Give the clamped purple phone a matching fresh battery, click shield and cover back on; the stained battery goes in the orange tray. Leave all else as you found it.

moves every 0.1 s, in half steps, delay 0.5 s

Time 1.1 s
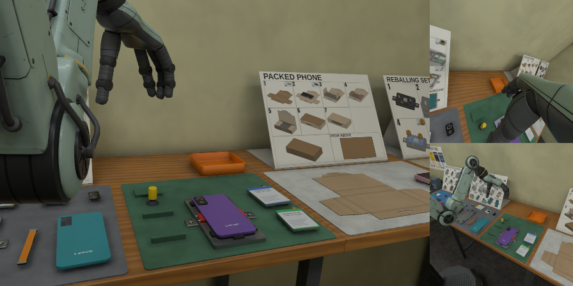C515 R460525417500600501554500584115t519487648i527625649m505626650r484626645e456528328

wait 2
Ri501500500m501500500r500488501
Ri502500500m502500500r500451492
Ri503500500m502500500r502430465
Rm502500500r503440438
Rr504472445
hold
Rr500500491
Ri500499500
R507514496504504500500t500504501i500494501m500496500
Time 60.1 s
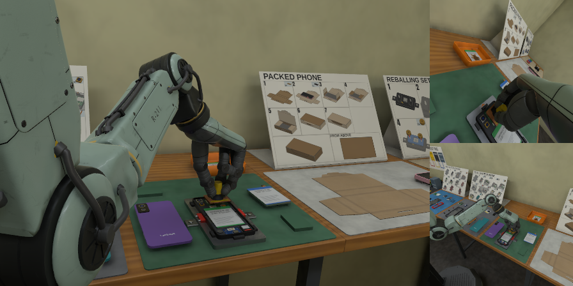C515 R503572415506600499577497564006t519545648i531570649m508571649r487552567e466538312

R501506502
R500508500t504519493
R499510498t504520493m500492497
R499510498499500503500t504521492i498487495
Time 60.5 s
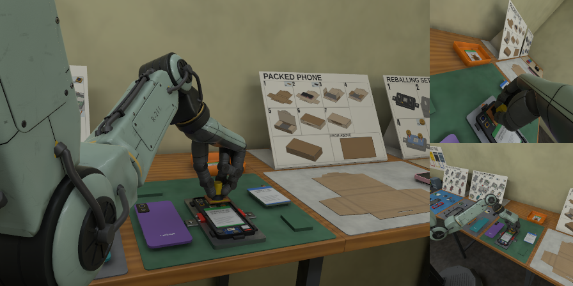C515 R504572415506600499577496564007t519545648i531570649m508571649r487552567e466538312

R504510502491500513500t504523491i498485495m500491496
R509510506483500525500t505526489i497484494m500489495
R511510510477500531500t505530487i496482493m500488495
R511510510477500531500t505532486
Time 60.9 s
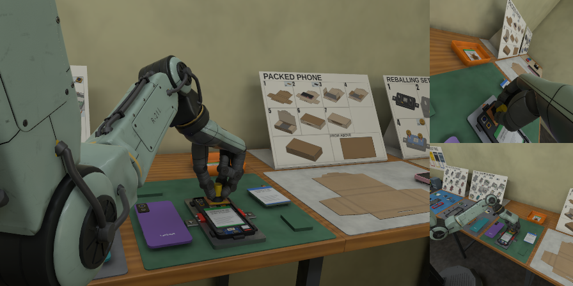C515 R503573416505600499579497561007t519545648i530570649m508571649r487552567e466538312

R513510509477500531500i497484493
R513512509475498532500t505532486i497486494m499492497
R513512509475498532500t505531487i497487495m500493498
R511512507478500528500t504530488i498489496m500495499
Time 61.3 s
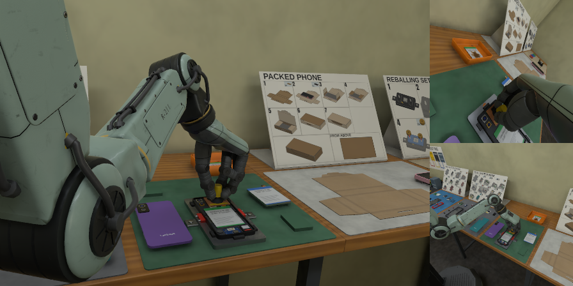C515 R504574416496600493579507561006t519544648i531569649m508570648r487552567e468536317

R508512505486500518500t504529489
Rt504528489i498489496m500496499
Rt504527490i498491496m500497499
Rt504525490
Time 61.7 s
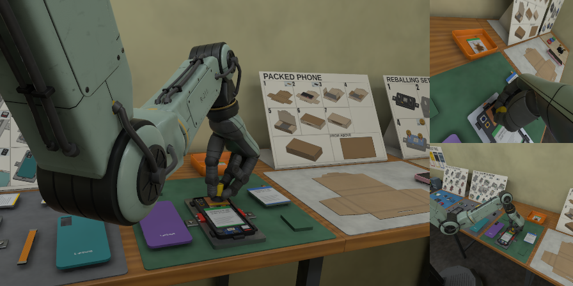C515 R505573417474594476574535558006t519542649i530567648m508567647r487552567e475530331

R499510498499500498500t503524491i498491496m500498499
R495498496505500492500t503525491
R486484490511498484500t504530488i498489496m500495499
R465480475516498476500t505531487i497486495m500491497
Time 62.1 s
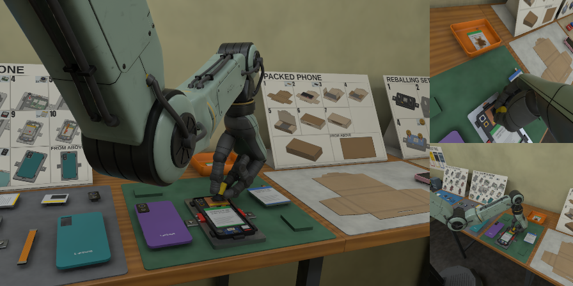C515 R506573418462586467568550554007t519542649i530567648m508567648r487552567e481525339

R445482457517498475500i496483493m500488495
R427490444519496474500t504526489i496483493
R419496438518496472500t504525489i497484493m500489495
R416500434516498473500t504524490
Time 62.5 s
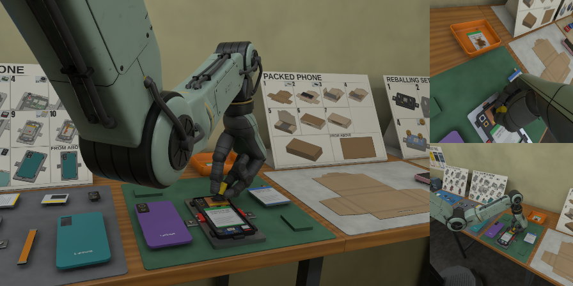C515 R506573418464588468569548554007t519543648i531568648m508569648r487552567e480526337

R418502436517498475500i497485494m500490496
R434504447514496482500
R456506464509498487500
R476508480504500495500
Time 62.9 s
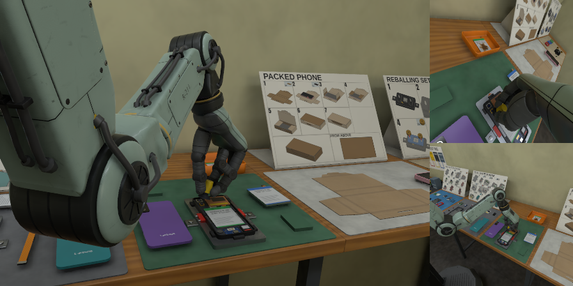C515 R496569410482596480575526561006t519545648i530570649m508571650r487552567e469535320

R489506493502500499500
Rt504519493i497487495m499493497
R497500499t503516495i498489496m500494498
hold
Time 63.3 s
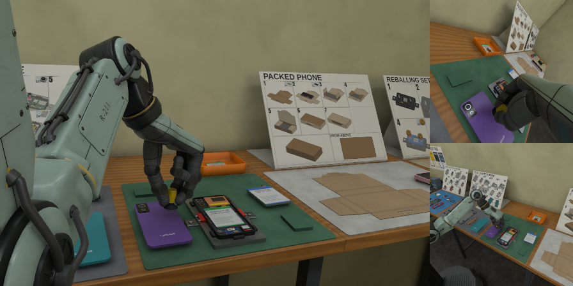C515 R480570397501600494576503564006t519545648i531570649m508571650r487552567e461541297

R500500500t503516494
hold
R499510498502498496500
R498520497507498493500
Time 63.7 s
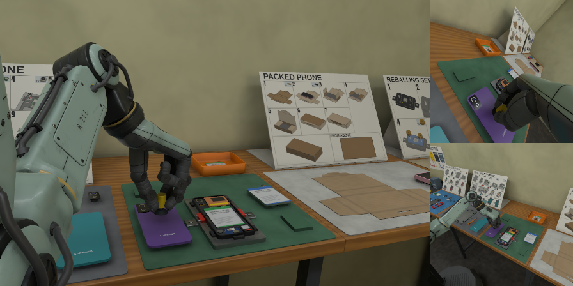C515 R477571394504600496577499564006t519545648i531570649m508571650r487552567e461541292

R500522496t503517494i497489496m500493497
R500516496
R500510500502500499500
R500508500t504518494
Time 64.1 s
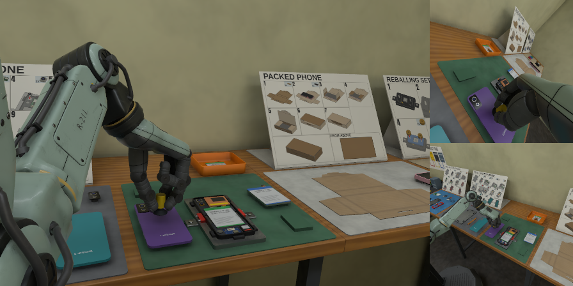C515 R477571394504600496577500564007t519545648i531570649m508571650r487552567e461541293

Rt504520493i497488495m499493497
Rt504523491i497486494m499491496
R500498500t505526489i497485494m499489495
R500488500t505528488i497483494m500488495
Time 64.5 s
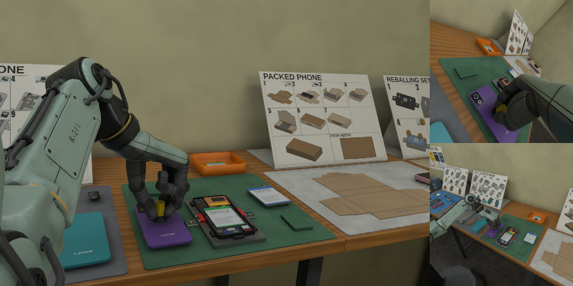C515 R477575394507600499576495565007t519544648i531570649m509571650r487552567e461541289

R501474502i497484493
R500464500t504520493i497487495m500492497
R500472500t504518493i497488495m500493497
Rt504518494
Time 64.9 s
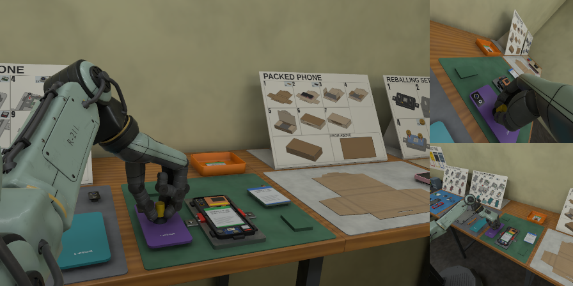C515 R477575394507600500576494565007t519545648i531570649m508571649r487552567e462541288

Rt504517494i497489496
hold
Rm500494497
hold
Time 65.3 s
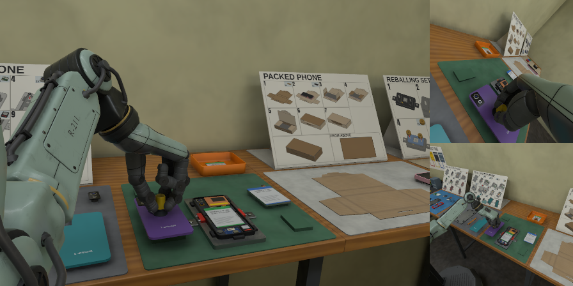C515 R477570394507600500576495565006t519545648i531569649m508571650r487552567e461541289

hold
R525498506
R551498510502498499500t503519493i498488495m500493497
R568500514
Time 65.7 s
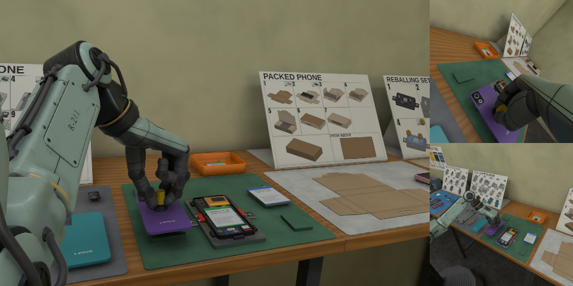C515 R477569394507600500576495565007t520544648i531570649m508571650r487552567e461541290

R576500516503498498500t503522491i497486494m500492496
R579498517t504525490i497484494m499490496
R573500515503500498500t504529488i496483493m499488495
R556506514503500498500t505530487i496482492m499488494
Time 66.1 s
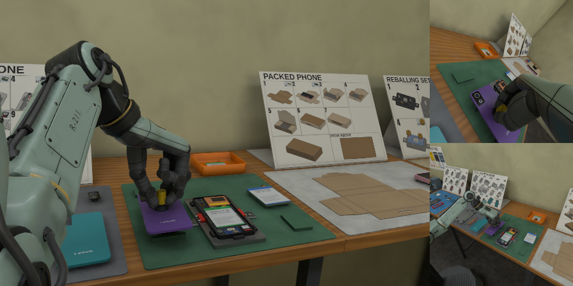C515 R479569394507600500576495565007t520544648i530570649m508571649r487552567e461541290

R539510509t505529487m500488494
R519510504i497482493
R506510501t504526489i498484493m500490495
Rt503523491i498485494m500491496
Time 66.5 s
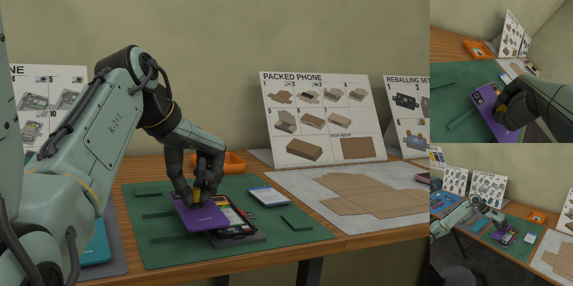C515 R495569398508600501575494566007t520545648i531570649m508571649r487552567e462541293

Rt503519493i498487495m500493497
hold
hold
R498506501501494502500t503518493
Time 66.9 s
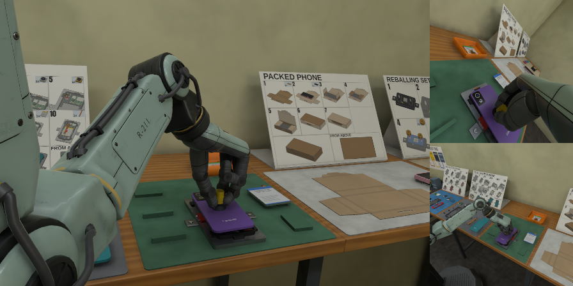C515 R504570401508600502575492566006t520545648i530570649m508570649r487552567e463541295

R497510499502488503500
R501508497t503519493
R502506499
R503504501t503521492i497486495m500492497
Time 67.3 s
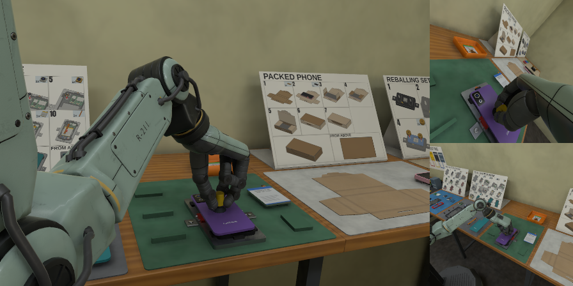C515 R504571400509600502575492566007t520545648i530570649m508571649r487552567e463541295

R506504501t503523491i497486494m500491496
R508504502t503526489i497484493m500490495
R507504503t504529488i497482493m500488495
R504504507499500503500t504531486i497481492m499487494
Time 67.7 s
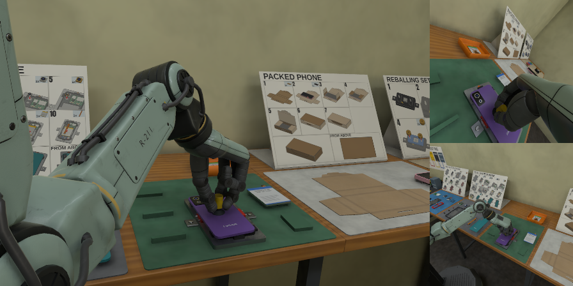C515 R504573400507600504571492570007t520544648i530570649m508570649r487552567e463541293

R501504509t504532486
R498508508498502504500t504531486
R499510503494502506500
R502510503487502513500t504529487i496482492
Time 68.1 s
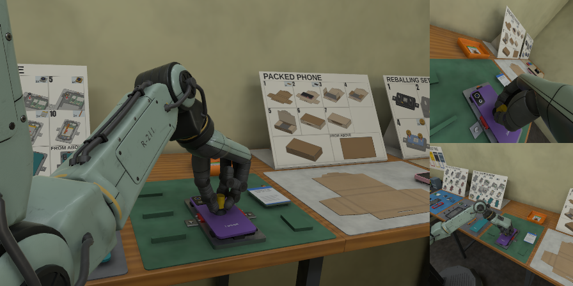C515 R505573401507600504571492570006t519545648i530570649m508570649r487552567e463541294

R506510506479500523500
R510510508475500528500t504528488i497483493m501489495
R511510510473500529500
R511510510473500529500t504532486
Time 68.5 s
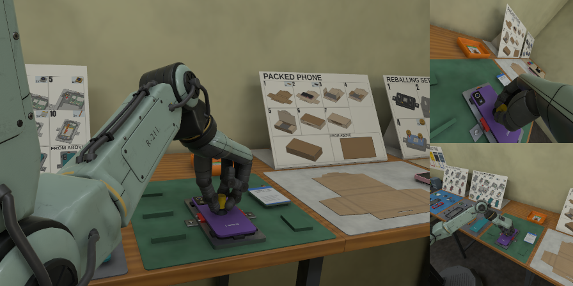C515 R505574402505600503572494569006t519545648i531570649m507570649r487552567e464541296

R511510510473500529500m500492497
R511512510473498529500
R511512510475498528500t503532487i497487495m500494499
R506512506483500518500
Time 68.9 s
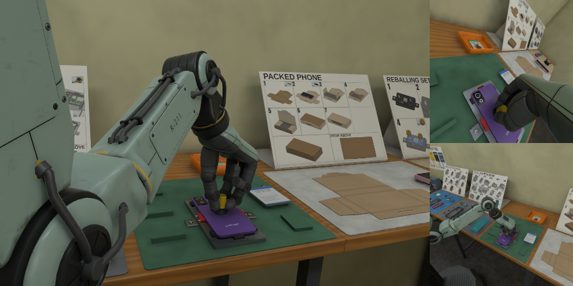C515 R506573403491599490572513568006t519544648i530569648m507569648r487552567e468539307

Rt502531487i497488495m500496499
Rt502529488i497489496
Rt502527489i498491496m500498499
R497510499500500500500t502526490m500498500
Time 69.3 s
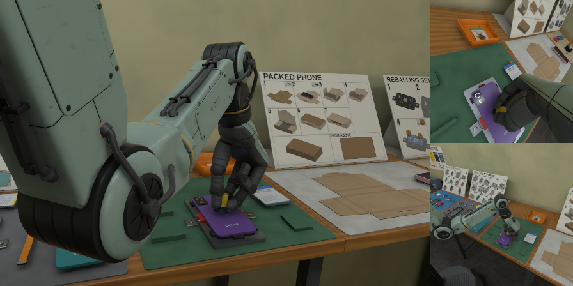C515 R507573404472592471566540563006t520542649i531567648m508567647r487552567e476534322

R494498499505502492500t502527490
R486486500510502486500t502531487i498489495m500496499
R463482509516502480500t503531487i497486494m500492497
R441482518517502478500t503525490i497486495
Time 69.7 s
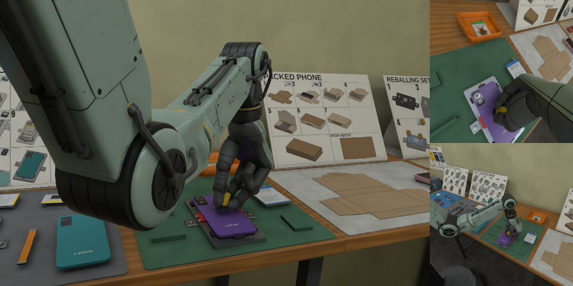C515 R508573404465587465563549560007t520541649i530567648m508567648r487552567e479531327

R424488522517502478500t504527489i496484494m499488495
R414496528518502479500t504529487i496483493m499487494
R410502530518504479500t504528488
R410502530518504479500i497484493m500488495
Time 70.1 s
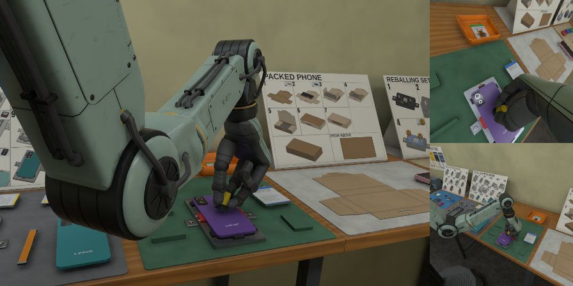C515 R507572405470590469566543561006t519545648i531569649m508571649r487552567e477533325

R414502528518502479500
R422504525515502483500
R448514518510500489500
R473524510
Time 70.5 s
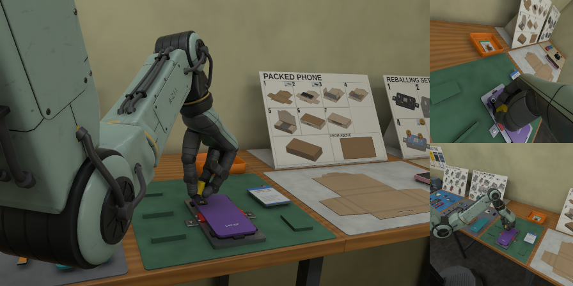C515 R492569410485597482573523565006t518545648i530569649m507571649r487552567e467536318

R489520505
R497510502501500502500t504522492i498487495m500491497
Rt504519493i498488496m500492497
hold
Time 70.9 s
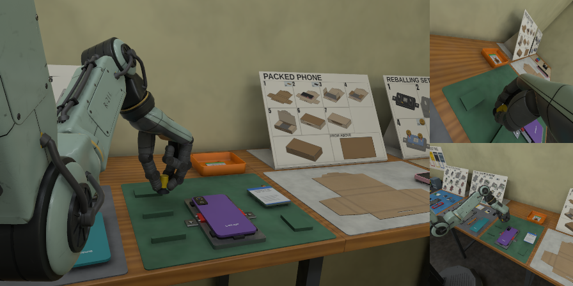C515 R474570416500600495576503565006t518545648i530569649m507571649r487552567e460538314

Rt504519493
R500500500
R500502500t503518493i498489495m501493497
R497510499502500496500
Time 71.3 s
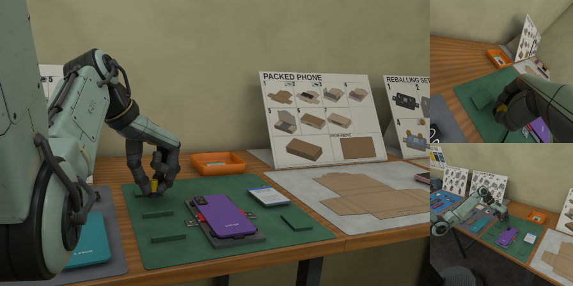C515 R470574418502600497576500565006t518545648i530569649m507571649r487552567e458538314

R494518499505500492500
R496520498503500493500
R499514498t504521492i497487495m499492496
R500508500t504522491m499491496
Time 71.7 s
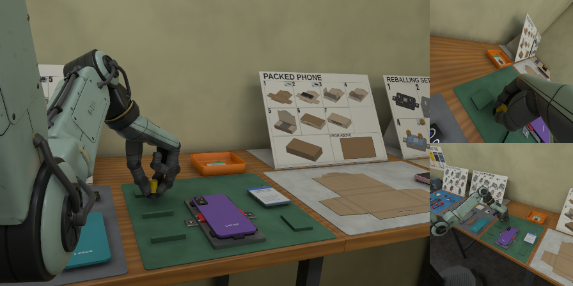C515 R470574418502600497576500565007t519545648i530569649m507571650r487552567e459538313

Rt504523491
R500500500m500490496
Rt505524491i497486495
Rt503518494i497489496m500492497
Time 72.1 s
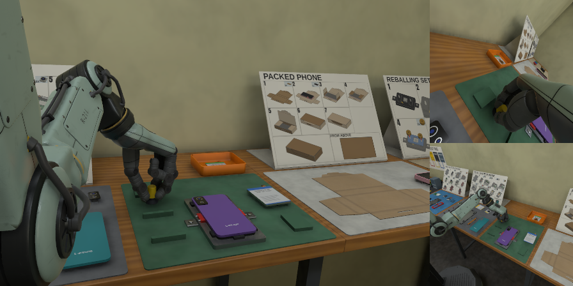C515 R469577417506600499576496565007t519544648i531569649m508571650r487552567e458538311

Rt501506498i499496499m500497499
Rt500499500i500501500m499500500
Rm500501500
Ri500501500
Rt500499500i500501500m500501500
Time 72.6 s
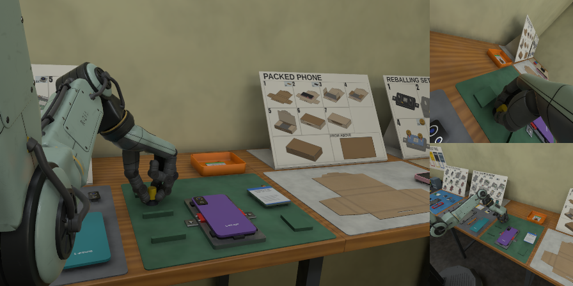C515 R469578417505600499576496565006t519545648i531569649m508571649r487552567e458538311

Rt500497500i500503500m500503500
Rt500491500i500508500m500508500r500498504
Rt501488500i500514500m501513500r500497507
Rt501487501i499514501m501512500r500497508
Rt501488501i499512501m501511500r500499507
Rt500491500m500506500r500500506
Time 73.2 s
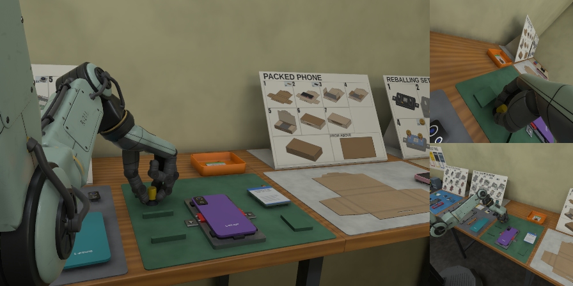C515 R469578417505600499576496565010t518542648i531571649m507573650r487552567e458538311

Ri500503500
Rt500497500
Rr500500501
hold
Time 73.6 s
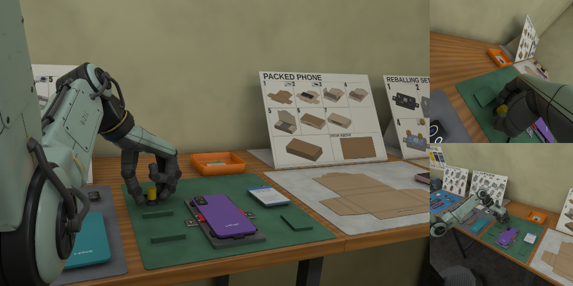C515 R469578417505600499576496565035t519531648i531584649m508585650r487549573e458538311

R500494500
R500468500
R500440500502502499500
R501434497513502499500
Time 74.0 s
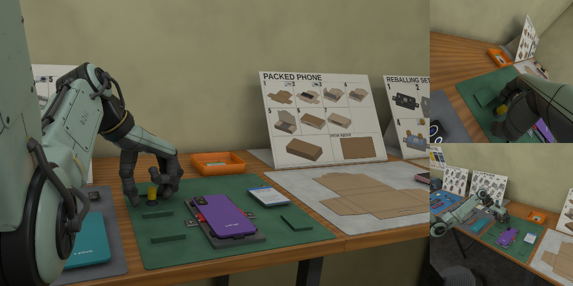C515 R469578417505600499576496565050t519522649i530591650m508591650r487549579e458538311

R499442494525500499500
R499450491531500497500
R500454493536500497500
R500456493537500498500
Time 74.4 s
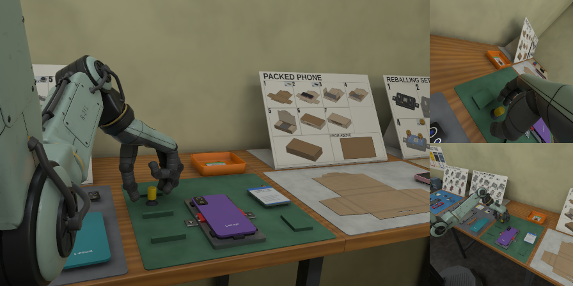C515 R469573418506600500576496565050t519521649i530591650m508591650r487549580e458538312

R500458493536500497500
R500458496537500496500
R500460496536500497500
R500468496529500498500
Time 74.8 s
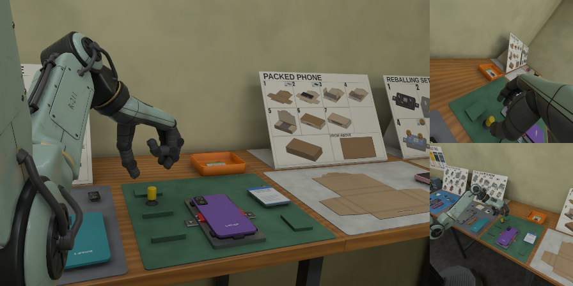C515 R469560417507598519576482562050t519521649i531591650m508591650r487549580e458539306

R500478496522500498500
R499490498513500499500
R500496500
hold
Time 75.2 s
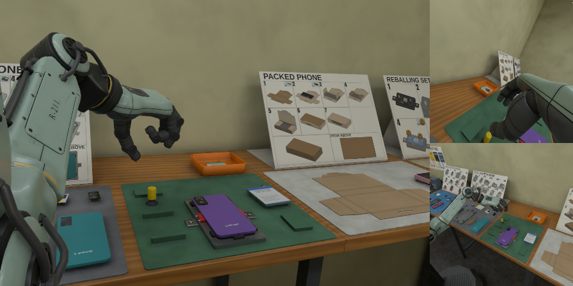C515 R469550417509589545576465555050t519521649i531591650m508591650r487549580e460541294

hold
hold
hold
hold
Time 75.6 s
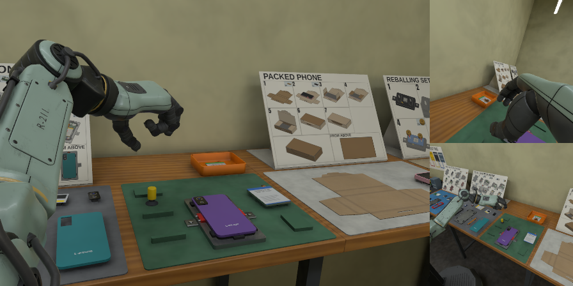C515 R469545417510582557575457550050t519521649i531591650m508591650r487549580e462541287

hold
hold
hold
hold
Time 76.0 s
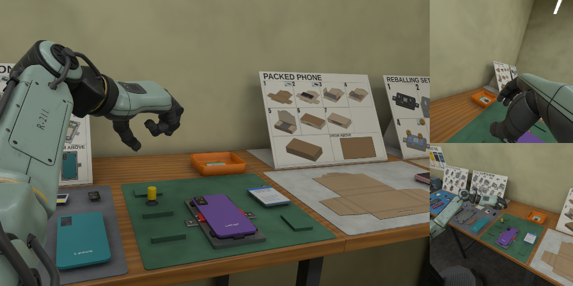C515 R469545417510582557575457549050t519521649i531591650m508591650r487549580e462541287

hold
hold
hold
hold
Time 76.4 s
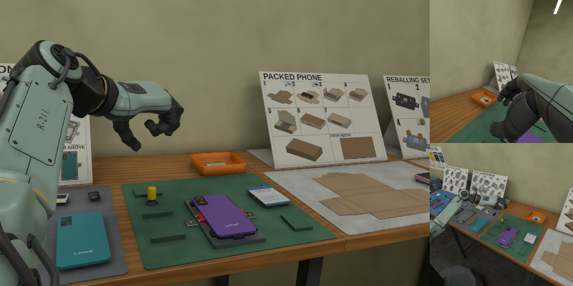C515 R469545417510582557575457549050t519521649i531591650m508591650r487549580e462541287

done
